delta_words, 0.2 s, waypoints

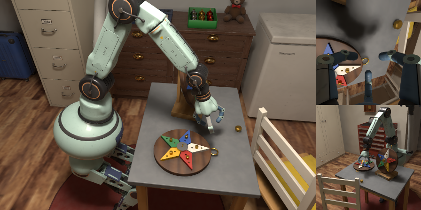R 226 734 746, 32 94 -10, 78 -32 -54, 53, tips 0 -35 136, 30 17 135, -29 17 135. Base. Camera 828, 0 64 77, 100 0 0

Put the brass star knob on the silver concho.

R right 46 down 4 away 25 tipnear 6 ccw 22 tipleft 1 open 1t500500500i500500500m500500500
